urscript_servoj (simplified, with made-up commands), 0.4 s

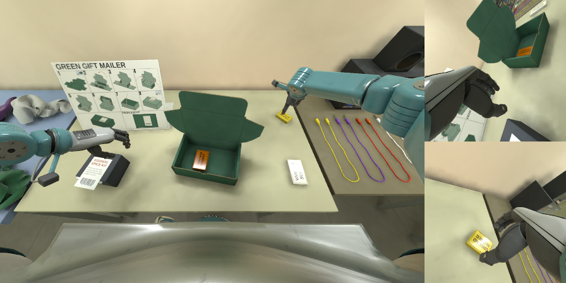R joints 90 34 -111 61 57 -62 94, 642 -372 76, -1 0 -100, 65 -76 -1, 67, tips 15 6 125, 21 88 125, 4 88 125. L joints -25 67 23 134 74 -54 -16, 366 315 151, 13 0 -99, -71 70 -9, 37, tips 15 -21 124, 21 -73 125, 4 -73 125. Torso joints 325. Base. Head 0 57. Camera 132 0 567, 54 0 -84, 0 -100 0
right: servoj([1.5703, 0.5966, -1.9458, 1.0592, 0.9974, -1.0877, 1.6425])
right: rq_move(77)
right: set_thumb([0.015, 0.006, 0.125])
right: set_index([0.021, 0.088, 0.125])
right: set_middle([0.004, 0.088, 0.125])
left: servoj([-0.4396, 1.1647, 0.4008, 2.3336, 1.2902, -0.9374, -0.2853])
left: rq_move(157)
left: set_thumb([0.015, -0.021, 0.124])
left: set_index([0.021, -0.073, 0.125])
left: set_middle([0.004, -0.073, 0.125])
set_torso([0.325])
set_base([0.000, 0.000, 0.0000])
set_head([0.0010, 0.9994])

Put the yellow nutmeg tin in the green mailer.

right: servoj([1.5378, 0.5877, -1.9442, 1.0371, 0.9744, -1.0601, 1.6614])
left: servoj([-0.4388, 1.1651, 0.3998, 2.3329, 1.2912, -0.9368, -0.2855])
left: rq_move(156)
left: set_thumb([0.015, -0.020, 0.124])
